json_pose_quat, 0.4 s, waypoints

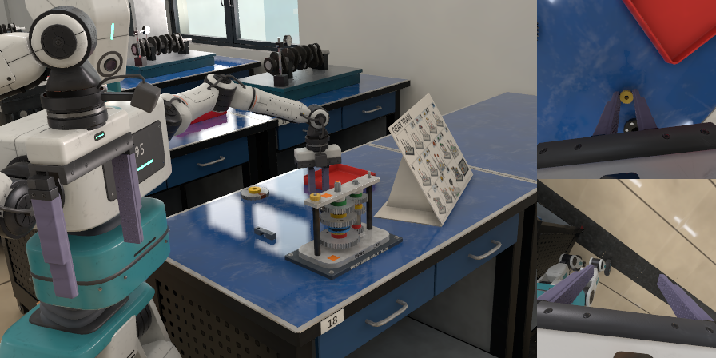R 333 -384 398, 0 0 -100, 0 -100 0, 128. L 276 729 16, 0 0 -100, 86 51 0, 25. Base. Camera 769 -944 731, -34 88 -34, 94 34 -6
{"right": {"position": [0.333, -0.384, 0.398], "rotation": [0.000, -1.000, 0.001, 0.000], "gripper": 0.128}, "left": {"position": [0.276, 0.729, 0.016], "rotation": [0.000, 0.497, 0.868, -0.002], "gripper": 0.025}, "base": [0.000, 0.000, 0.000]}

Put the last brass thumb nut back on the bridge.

{"left": {"position": [0.276, 0.729, 0.025], "rotation": [0.000, 0.498, 0.867, -0.002], "gripper": 0.014}}
